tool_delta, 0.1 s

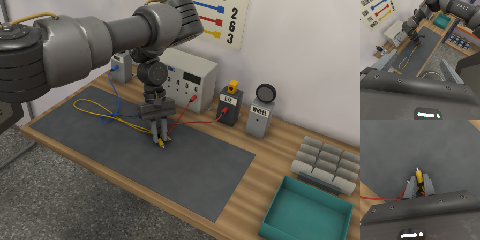R -17 743 826, 15 92 -36, -92 0 -39, 19. L -382 250 831, 75 66 1, -9 12 -99, 110. Base. Camera 1618, 4 63 78, 100 -6 0

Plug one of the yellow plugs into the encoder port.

R500500508500500500501 L500500500 B500500500
